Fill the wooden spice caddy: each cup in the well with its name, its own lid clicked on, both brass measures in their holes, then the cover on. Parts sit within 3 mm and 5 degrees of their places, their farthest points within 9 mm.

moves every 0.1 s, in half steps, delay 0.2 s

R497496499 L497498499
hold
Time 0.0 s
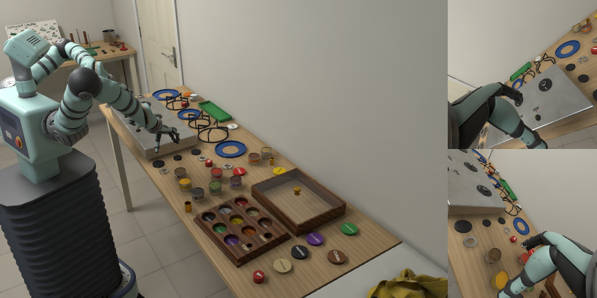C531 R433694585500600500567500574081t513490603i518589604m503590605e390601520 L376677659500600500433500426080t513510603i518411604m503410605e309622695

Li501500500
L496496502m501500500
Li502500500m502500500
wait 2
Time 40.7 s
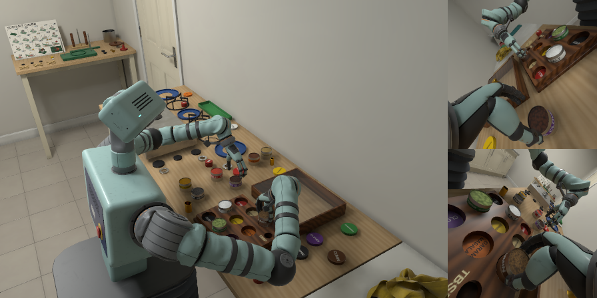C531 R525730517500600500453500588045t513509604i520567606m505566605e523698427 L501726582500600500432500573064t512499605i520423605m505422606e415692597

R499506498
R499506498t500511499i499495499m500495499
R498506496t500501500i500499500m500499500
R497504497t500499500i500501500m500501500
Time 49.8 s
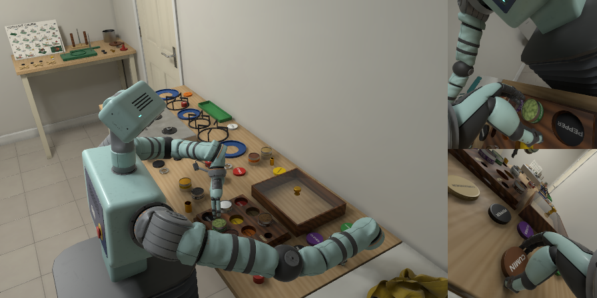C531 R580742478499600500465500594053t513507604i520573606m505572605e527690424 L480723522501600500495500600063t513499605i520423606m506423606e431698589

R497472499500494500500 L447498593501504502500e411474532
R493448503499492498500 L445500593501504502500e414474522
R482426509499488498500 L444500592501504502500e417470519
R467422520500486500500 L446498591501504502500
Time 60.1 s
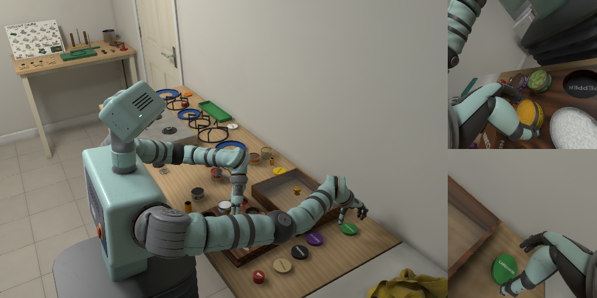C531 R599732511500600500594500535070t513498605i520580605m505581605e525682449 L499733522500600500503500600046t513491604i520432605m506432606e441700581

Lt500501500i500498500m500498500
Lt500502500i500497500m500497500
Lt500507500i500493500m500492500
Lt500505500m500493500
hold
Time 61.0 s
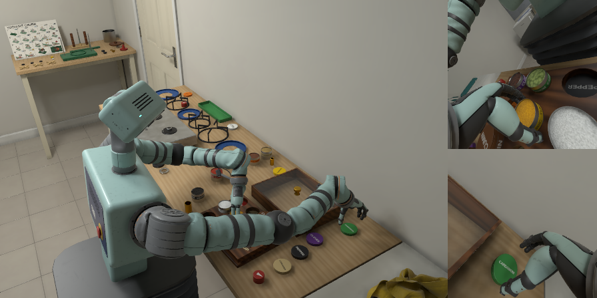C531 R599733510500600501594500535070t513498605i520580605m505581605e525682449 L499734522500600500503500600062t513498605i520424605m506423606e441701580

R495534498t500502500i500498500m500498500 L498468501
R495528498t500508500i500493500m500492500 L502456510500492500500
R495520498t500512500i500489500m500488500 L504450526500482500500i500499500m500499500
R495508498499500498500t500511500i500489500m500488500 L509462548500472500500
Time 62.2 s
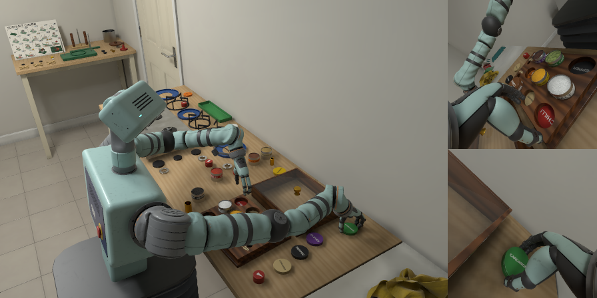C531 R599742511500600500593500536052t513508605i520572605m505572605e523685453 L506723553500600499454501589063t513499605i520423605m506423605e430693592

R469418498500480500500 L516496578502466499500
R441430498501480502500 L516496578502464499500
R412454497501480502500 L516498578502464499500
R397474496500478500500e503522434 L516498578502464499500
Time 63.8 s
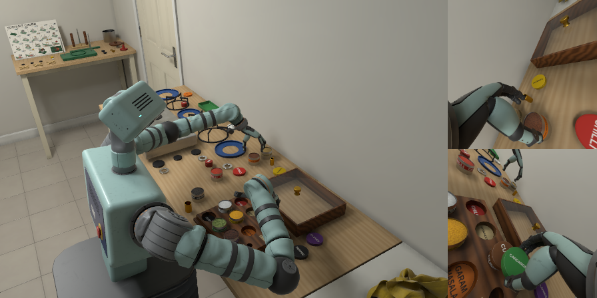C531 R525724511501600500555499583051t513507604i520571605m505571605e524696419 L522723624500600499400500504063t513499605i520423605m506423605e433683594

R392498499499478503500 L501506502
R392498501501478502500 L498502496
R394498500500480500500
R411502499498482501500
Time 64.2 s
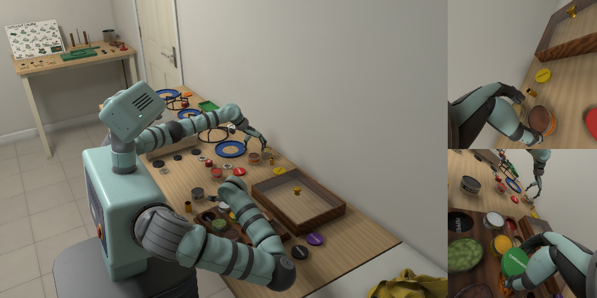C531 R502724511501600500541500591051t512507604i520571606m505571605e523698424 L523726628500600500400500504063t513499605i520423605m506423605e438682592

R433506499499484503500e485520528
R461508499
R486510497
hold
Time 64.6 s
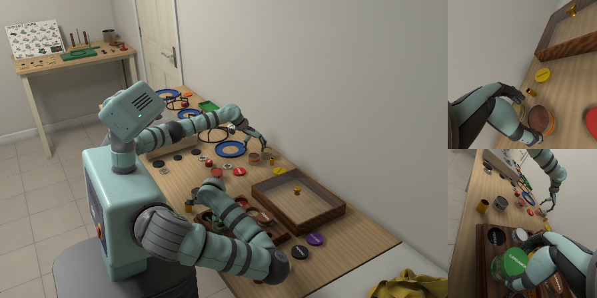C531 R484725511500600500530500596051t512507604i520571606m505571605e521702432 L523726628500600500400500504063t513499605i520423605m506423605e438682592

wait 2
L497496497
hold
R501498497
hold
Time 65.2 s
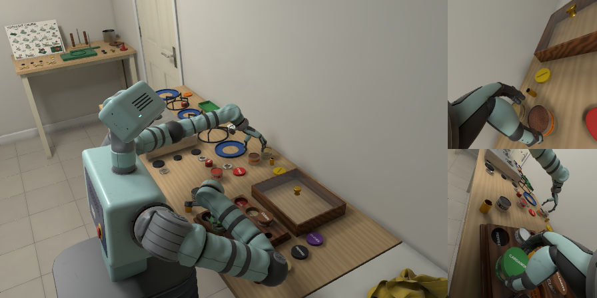C531 R483726511500600500529500596051t512507604i520571606m505571605e520704432 L523726627500600500400500504063t513499605i520423605m506423605e438682592

R501498497
hold
hold
R497504499 L496508495
R498508501 L496520495
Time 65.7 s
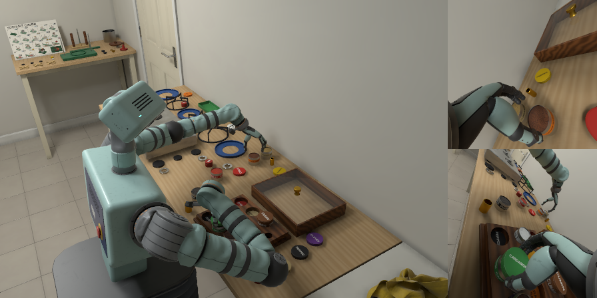C531 R484727511500600500529500596051t512507604i520571606m505571605e520704432 L523726627500600500400500504063t513499605i520423605m506423605e438682592

R498508501t502520498i499490499m500491499 L498530496
R499510498t502515499i499492499m500493499 L498534496t500497500i500503500m499503500
R498510496t500505500i500497500m500498500 L498528494t500492500i500508500m499509500
R498508496t500499500i500501500m500501500 L498520494t500488500i500512500m500512500
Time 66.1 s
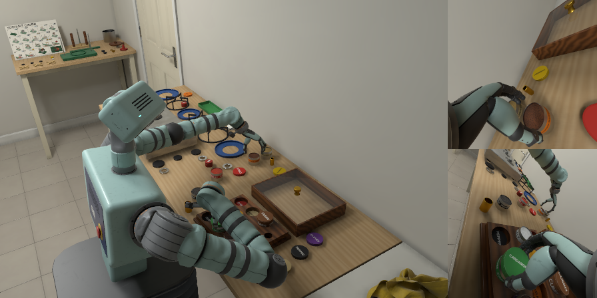C531 R484728512500600500530501596051t512507604i520571606m505571605e519705431 L523731627500600500400500504063t513499605i520423605m506423605e439684591

Ri500502500 Lt500488500i500512500m500512500
R499500498t500499500i500502500m500502500 L497500497t500498500i500501500m500501500
Rt500498500i500502500m500502500 Lt501491500i499502500m500502500
Rt500494500i500505500m500506500 Lt501483498i499505499m500505498
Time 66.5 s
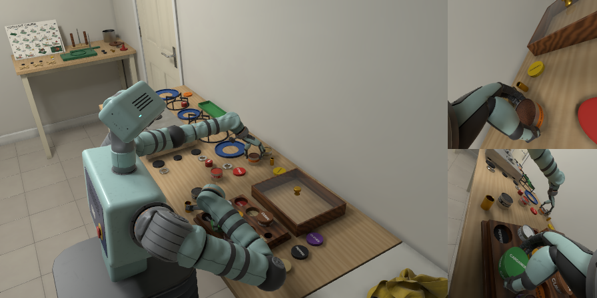C531 R484731512500600500529500596055t513505604i520573605m505572605e518706430 L523736627500600500400500504047t512491605i520432606m505432605e440686589

Rt500493500i500506500m500506500 Lt501481497i499508499m500508498
R499494498t500495500 L498494496500502500500t501480497i499510499m500510498
R501476497t500498500 L498476496500510500500i499511499m500511498
R510458494 L498454494500518500500
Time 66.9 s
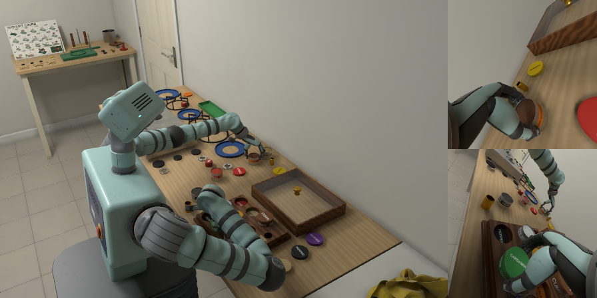C531 R484731512500600500529500596064t513501605i520577606m505577605e518706430 L523736627500600500400500504046t513490605i520431605m505431605e440686589

R542460481 L498430484500524500500
R576472469m501501500 L495416465500530500500
R593484462 L493430436500534500500
R599492462 L490454411500534500500
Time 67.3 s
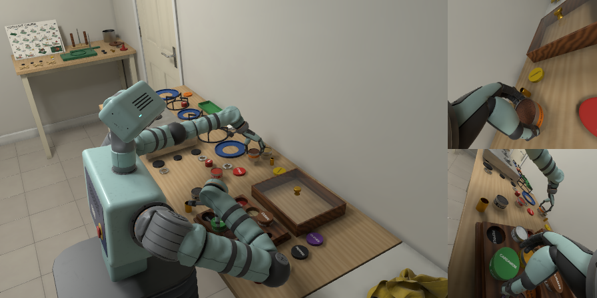C531 R488725510500600499529501596068t512498604i521579606m505579605e522701428 L523728626500600499401500516045t513490605i520432605m505432605e441682590

R601496461 L487474398500532500500
R601498461e494484431 L485490394498532501500e474518506
R602498463501500497500 L485496394498534501500
R600498464 L486498391498534501500
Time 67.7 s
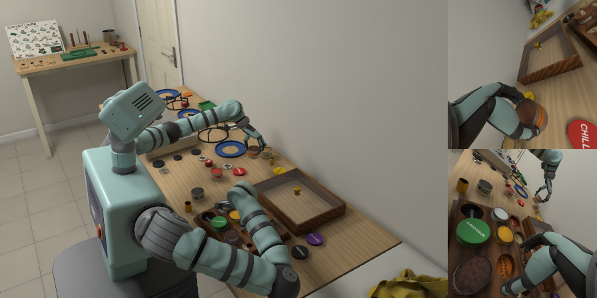C531 R510723502499600500529501596069t512498604i521579606m506580605e524695410 L521718609500600501408500540045t513490605i520432605m505432605e434684593

R599498462 L488498390498534501500
R599496462 L489498392498534501500
R600498464 L487498393498534501500
R598498465 L485498394498534501500
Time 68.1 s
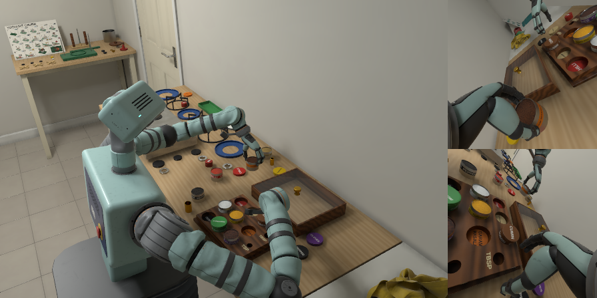C531 R533723494500600500529500596069t512498604i520579606m506580605e522691399 L518717586500600501422499562045t513490605i520432605m505432605e431687593

R598496465e503498503 L486498391498532501500
R593496464 L486496391498532501500
R575496472 L487498393498534501500
R554496480 L487496393498534501500
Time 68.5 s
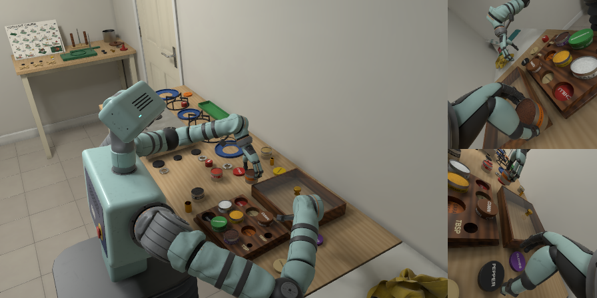C531 R556723486500600500529500596069t512498604i520579606m506580605e522688396 L516718563500600501439499580045t513490605i520432605m505432605e434690591

R528496489 L485496394498534501500
L486496396498534501500
L486496396498532501500
L486498396498532501500
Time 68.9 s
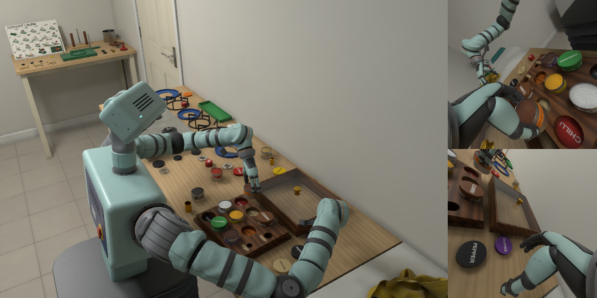C531 R569723481500600500529500596069t512498604i520579606m506580605e523688398 L513718539500600501462499592045t513490605i520432605m505432605e441692586

L487500398499528498500
L487506404499522498500e537516448
L490524433
L492538464
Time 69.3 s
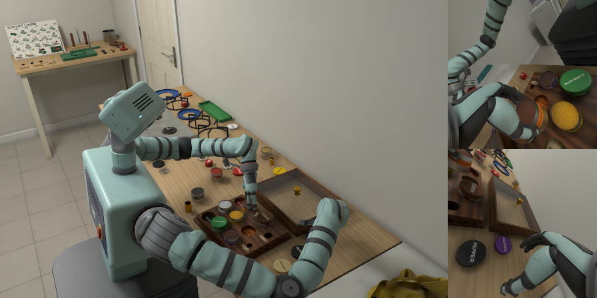C531 R569723481500600500529500596069t512498604i520579606m506580605e523688398 L511718516500600501485499599045t513490605i520432605m505432605e451693577

L495530487
L497516499
hold
L496498502500502500500
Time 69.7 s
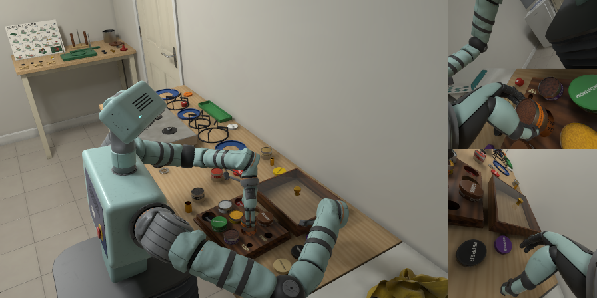C531 R569723481500600500529500596069t512498604i520579606m506580605e523688398 L510725506500600500490500599045t513490605i520432605m505432605e453698570

hold
hold
hold
hold
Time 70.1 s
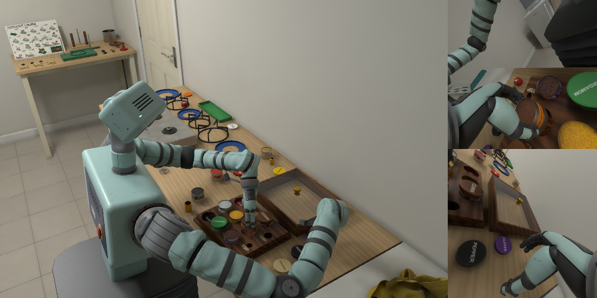C531 R569723481500600500529500596069t512498604i520579606m506580605e523688398 L510726506500600500491500600045t513490605i520432605m505432605e453699570

R497496503 L497496503
R495496504
hold
hold
L496496502
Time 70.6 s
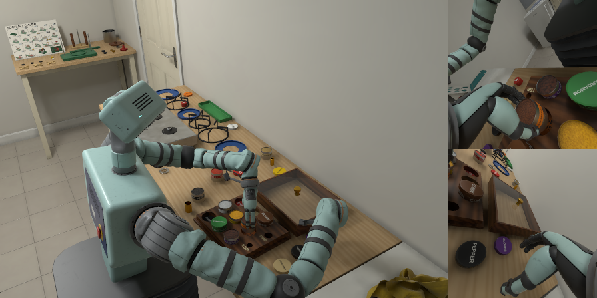C531 R569723482500600500529500596069t512498604i520579606m506580605e523688398 L510726506500600500491500600045t513490605i520432605m505432605e453699570

hold
L496500502
L497504503
L499506503
L498506501
L496506500
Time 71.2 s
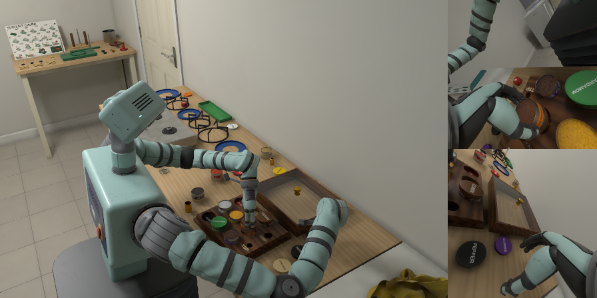C531 R569723482500600500529500596069t512498604i520579606m506580605e523688398 L510727507500600500491500600045t513490605i520432605m505432605e452699570

L496508500
L498508501
L498506501
L496506502
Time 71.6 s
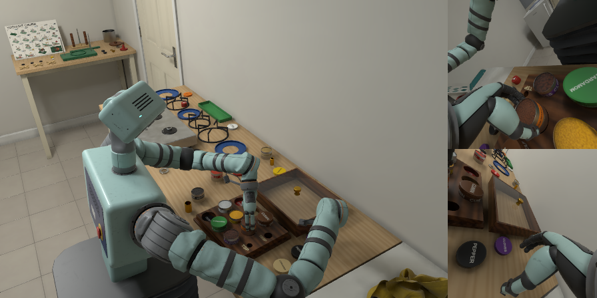C531 R569723482500600500529500596069t512498604i520579606m506580605e523688398 L510729507500600500491500600045t513490605i520432605m505432605e452700570

L496506502
L498506501
L497506499
L496508500t500490499i499505500m500505499
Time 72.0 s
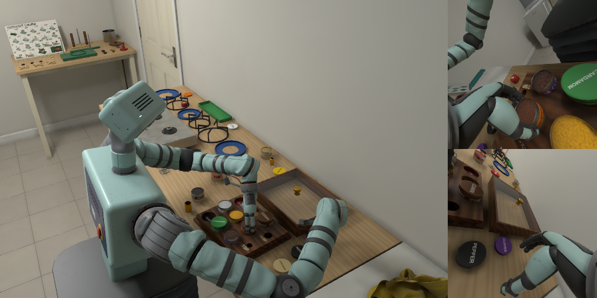C531 R569723482500600500529500596069t512498604i520579606m506580605e523688398 L510731507500600500491500600045t513490605i520432605m505432605e451702570

L496508502t501500500i500501500m500501500
L498504501t500501500i500499500m500499500
Lt500501500i500498500m500498500
Lt500501500i500497500m500497500
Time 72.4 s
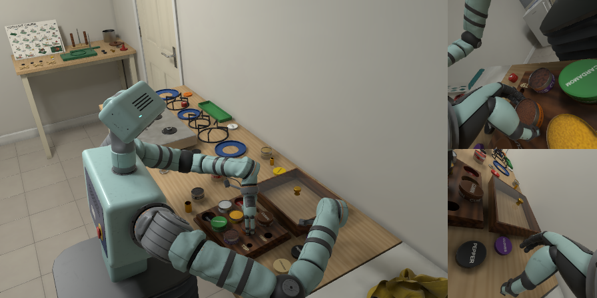C531 R569723482500600500529500596069t512498604i520579606m506580605e523688398 L510733507500600500491500600047t513491605i520431605m505431605e451703569

Lt500502500i500497500m500497500
Lt500507500i500494500m500494500
Lt500506500
Lm500496500
Lt500501500
R498488501
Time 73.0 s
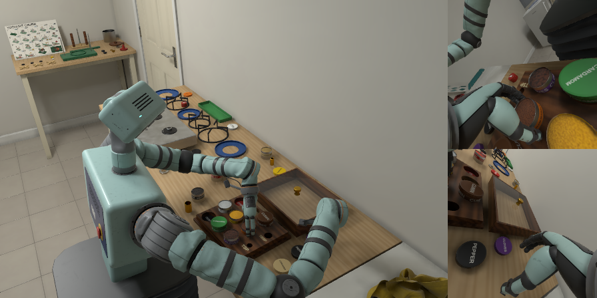C531 R569723482500600500529500596069t512498604i520579606m506580605e523688398 L510734507500600500491500600059t513497605i520425606m505425605e451703569

R498472501
R496458502 L496486502
R496452502 L496468502
R496462500 L496446502
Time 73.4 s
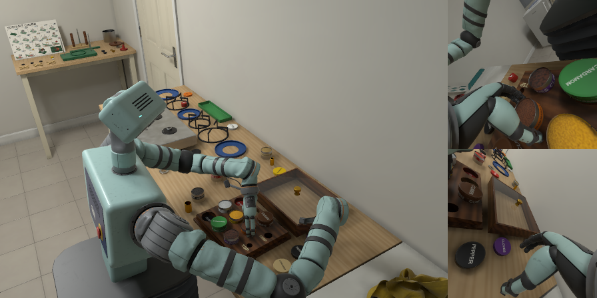C531 R569719482500600500529500596069t512498604i520579606m506580605e524685398 L510733507500600500491500600062t513498605i520424605m505424605e451702569

R497480499 L498426501
L498422501
R498496501 L498434501e516468507
L496456500
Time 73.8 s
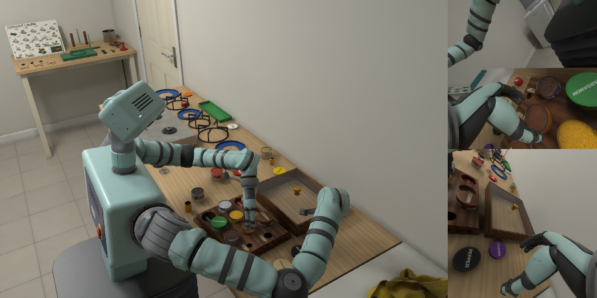C531 R569713482500600500529500596069t512498604i520579606m506580605e525682398 L510723507500600500491500600062t513498605i520424605m505424605e453696572

L496478500
hold
hold
hold
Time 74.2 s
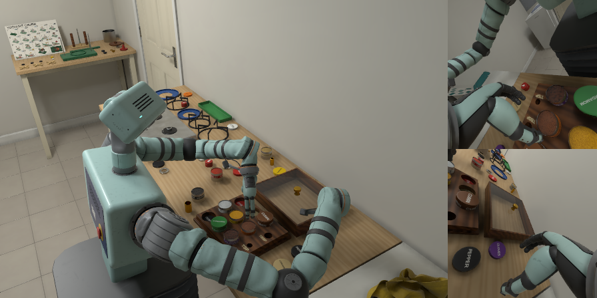C531 R569713482500600500529500596069t512498604i520579606m506580605e525683398 L510713507500600500491500600062t513498605i520424605m505424605e456691573

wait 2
B500502500
B499507499
B498512498
B498516498
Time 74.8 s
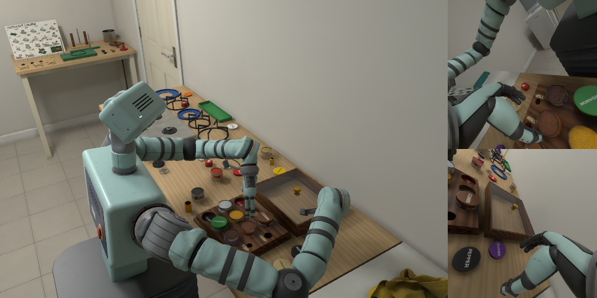C531 R569713482500600500529500596069t512498604i520579606m506580605e525683399 L510713507500600500491500600062t513498605i520424605m505424605e456691573

B497521497
B497526496
B496530496
B496533496
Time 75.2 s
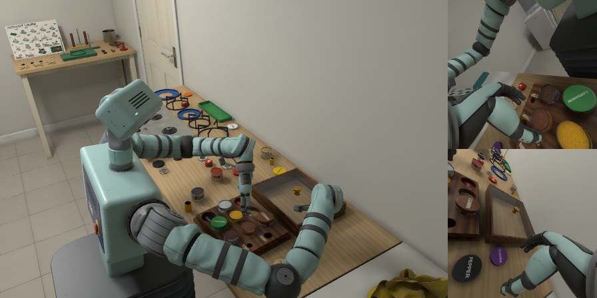C531 R564713486500600500530500595069t512498604i520579606m506580605e520682404 L506713512500600500491500600062t513498605i520424605m505424605e452691579

B495538495
B494542494
B494546494
B494550493
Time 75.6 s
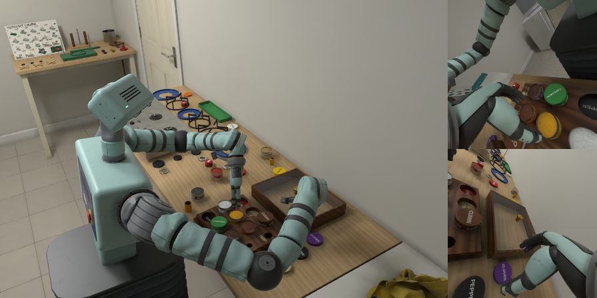C531 R556713497500600500531500595069t512498604i520579606m506580605e511682414 L498713523500600500493500600062t513498605i520424605m505424605e445691590

L497498503 B494553493
B493556492
B492559492
B492561492
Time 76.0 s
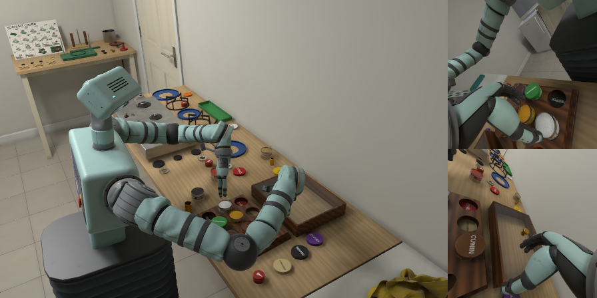C531 R544713512500600500533500594069t512498604i520579606m506580605e497683431 L486713539500600500495500600062t513498605i520424605m505424605e435691608

B492564491
B492566491
B492568491
B491570491
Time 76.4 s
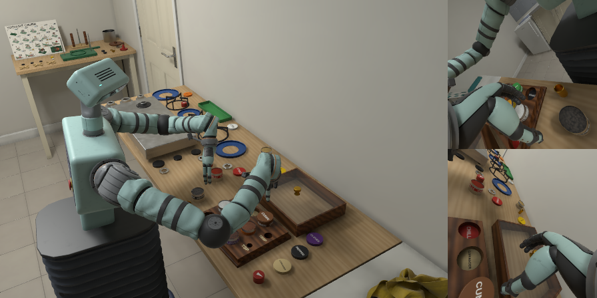C531 R529713531500600500536500593069t512498604i520579606m506580605e480683451 L472713560500600500498500600062t513498605i520424605m505424605e423691630

B491570490
B491571490
B491572490
B491572490
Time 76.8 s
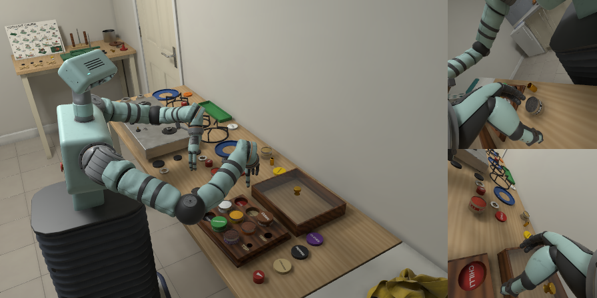C531 R513713554500600500538500592069t512498604i520579606m506580605e462683475 L457713584500600500500500600062t513498605i520424605m505424605e410691655

B491572490
B491572490
B491572490
B491571491
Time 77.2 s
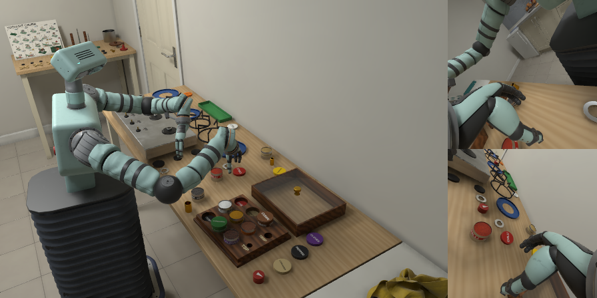C531 R497713577500600500541500591069t512498604i520579606m506580605e443683500 L442713610500600500504500600062t513498605i520424605m505424605e397691682

B492569491
B492568491
B492566491
B492563491
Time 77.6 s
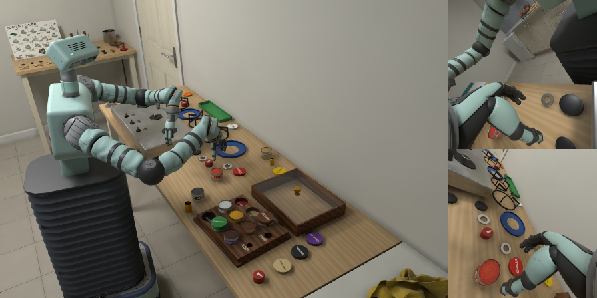C531 R482713601501600500544500590069t512498604i520579606m506580605e426683526 L428713635500600500507500600062t513498605i520424605m505424605e385691709

B492561491
B492559492
B493556493
B494553493
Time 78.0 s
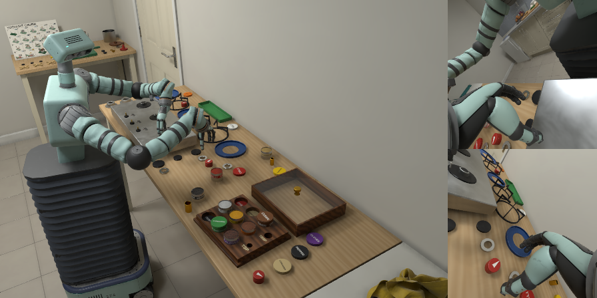C531 R469713623500600500547500588069t512498604i520579606m506580605e411683549 L416713659500600500509500600062t513498605i520424605m505424605e376691733

B494549493
B494545494
B494542494
B495538494
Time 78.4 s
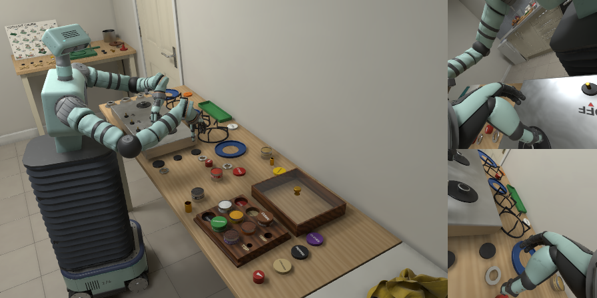C531 R459713642501600500549500587069t512498604i520579606m506580605e399683569 L407713679500600500512500599062t513498605i520424605m505424605e368691754

B496533495
B496529496
B497525497
B498521497
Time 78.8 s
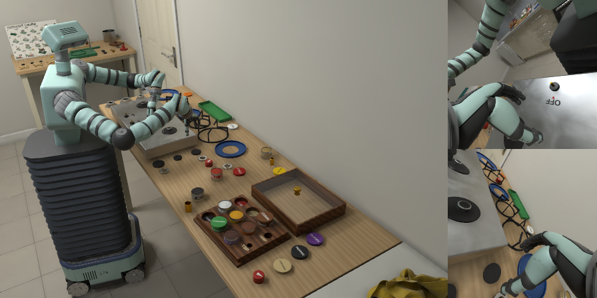C531 R452713655501600500550500587069t512498604i520579606m506580605e391683583 L400713693500600500513500599062t513498605i520424605m505424605e363691769

B498516498
B498511499
B499506499
hold
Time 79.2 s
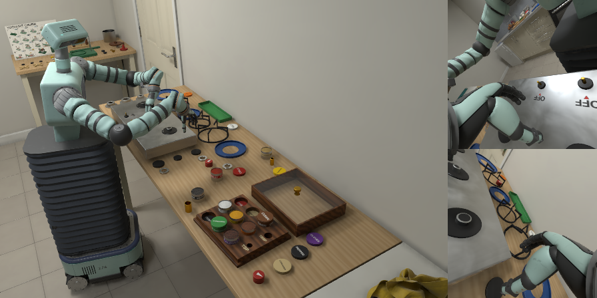C531 R448713663500600500551500586069t512498604i520579606m506580605e386683592 L397713701500600500514500599062t513498605i520424605m505424605e360691777

hold
hold
hold
hold
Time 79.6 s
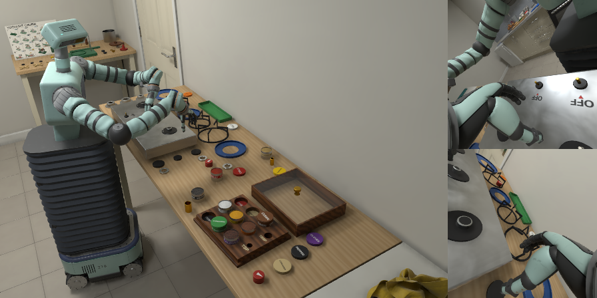C531 R447713664500600500551500586069t512498604i520579606m506580605e385683593 L396713702500600500514500599062t513498605i520424605m505424605e359691779

L499496520500490500500
L506498536500480500500t500503500i500496500m500496500
L511498554500472500500t500504500
L513496568500466500500m500496500
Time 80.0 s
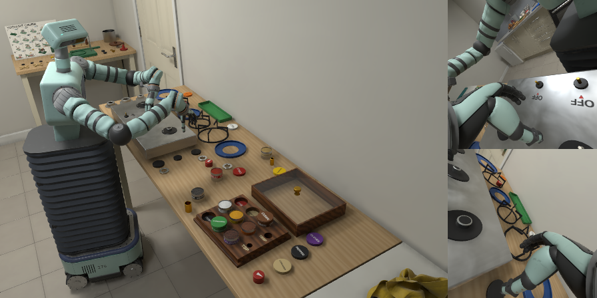C531 R447713663500600500551500586069t512498604i520579606m506580605e385683593 L396713703500600500511500599062t513498605i520424605m505424605e359691780

L516496578499464498500
L519498583500466500500
L518498586500466500500
L518498586500464500500e461502542
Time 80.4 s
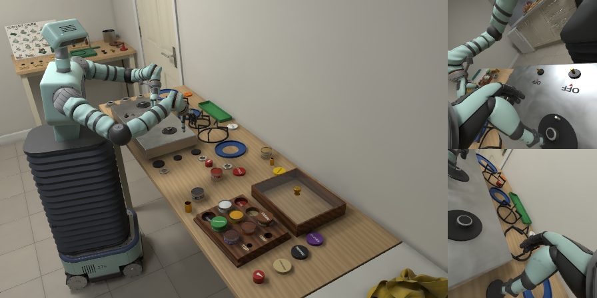C531 R448713663500600500551500586069t512498604i520579606m506580605e385683593 L400713717500600500487500599069t513502605i520420606m505420605e352691791

L517498584500464500500e463502537
L519498583502466499500e464496534
L519496583502466499500e465492531
L519496583500464500500e468492528
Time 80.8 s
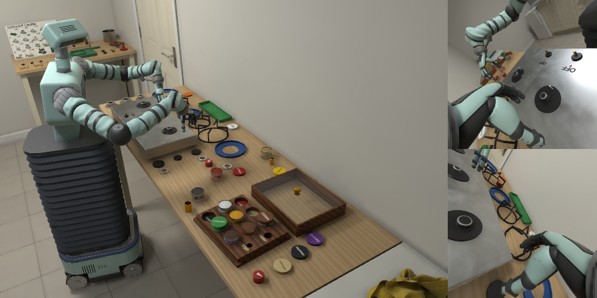C531 R447713664500600500551500586069t512498604i520579606m506580605e385683593 L404713736500600500460500592070t513502605i520420606m506419605e343691801

L519498583500464500500e469494525
L519498583502466499500e472490522
L519498583502466499500e475492519
L519496585500464500500e478494515
